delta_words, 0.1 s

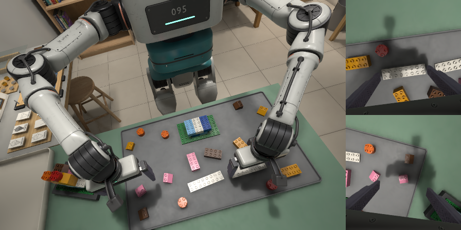R -221 589 115, -1 100 0, -94 0 -33, 128. L 169 654 173, 0 100 0, -97 0 -25, 128. Base. Camera 1470, -13 84 52, 99 15 0

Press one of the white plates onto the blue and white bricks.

R right 0 open 1 L down 9 away 1 tipaway 0 B500500500
